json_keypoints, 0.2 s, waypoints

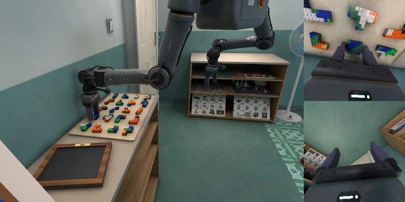R 266 -379 29, 0 0 -100, 0 100 0, 94. L 442 463 22, 0 1 -100, -58 81 0, 52. Base. Camera -403 839 481, 67 -62 -40, -69 -72 -2
{"right": {"points": [266.3, -378.9, 149.3, 266.3, -436.0, 29.3, 266.3, -322.0, 29.2]}, "left": {"points": [442.1, 462.3, 142.4, 421.1, 492.2, 22.6, 463.3, 433.6, 22.3]}, "base": [0.0, 0.0, 0.000]}

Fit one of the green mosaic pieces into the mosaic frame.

{"right": {"points": [266.3, -378.9, 149.2, 266.3, -436.0, 29.2, 266.4, -322.0, 29.2]}, "left": {"points": [442.0, 462.1, 143.4, 427.8, 482.7, 23.5, 456.5, 442.9, 23.3]}}
